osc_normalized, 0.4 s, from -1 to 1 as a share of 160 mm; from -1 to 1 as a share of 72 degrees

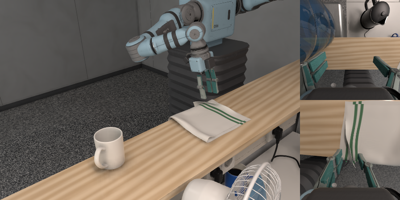R 324 -354 65, 16 13 -98, 4 -99 -13, 44. L 535 85 225, 0 0 -100, 0 -100 0, 120. Camera 960 -1103 511, -72 53 -44, 62 78 -6

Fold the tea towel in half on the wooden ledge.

[0.001, 0.007, -0.145, -0.026, 0.010, -0.017, 0.26, 0.000, 0.000, 0.000, 0.000, 0.000, 0.000, -1.00]
